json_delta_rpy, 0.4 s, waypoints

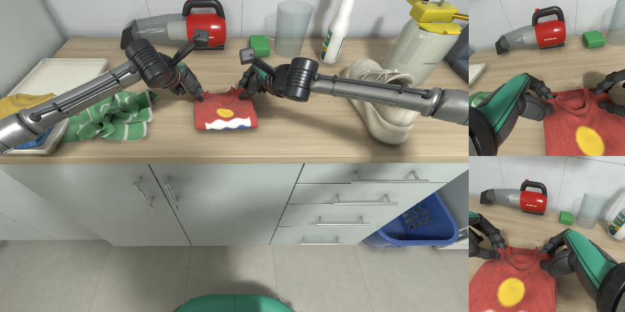R 634 -22 914, 23 50 -84, 97 -12 19, 10, tips 15 34 124, 23 59 125, 6 60 125, -10 41 64, -22 39 58. L 628 97 909, 17 -39 -91, -93 -36 -2, 9, tips 15 -35 124, 24 -59 125, 6 -60 125, -10 -41 64, -21 -40 58. Base. Head 0 46. Camera 131 0 1292, 60 0 -80, 0 -100 0

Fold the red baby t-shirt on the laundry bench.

{"right": {"position": {"x": -2.0, "y": 0.0, "z": 0.0}, "rotation": {"roll": 0.0, "pitch": -1.4, "yaw": -0.4}, "grip": 0.12, "thumb": {"thumb_x": 0.1, "thumb_y": -0.3, "thumb_z": 0.1}, "index": {"index_x": 1.0, "index_y": 0.5, "index_z": 0.0}, "middle": {"middle_x": 0.0, "middle_y": 0.1, "middle_z": -0.7}, "ring": {"ring_x": 0.0, "ring_y": 0.0, "ring_z": 1.6}, "little": {"little_x": 0.2, "little_y": 0.0, "little_z": 0.0}}, "left": {"position": {"x": -2.0, "y": -2.0, "z": 0.0}, "rotation": {"roll": 0.0, "pitch": -1.2, "yaw": -0.5}, "grip": 0.12, "thumb": {"thumb_x": 0.0, "thumb_y": 2.0, "thumb_z": 0.0}, "index": {"index_x": 0.0, "index_y": 0.5, "index_z": -0.1}, "middle": {"middle_x": 0.0, "middle_y": 0.0, "middle_z": 0.1}, "ring": {"ring_x": 0.0, "ring_y": 0.0, "ring_z": 2.3}, "little": {"little_x": 0.0, "little_y": 0.1, "little_z": 1.6}}, "base": {"forward": 0.2, "left": -0.1, "turn_left": 0.0}, "head": {"pan": 0.4, "tilt": -0.1}}
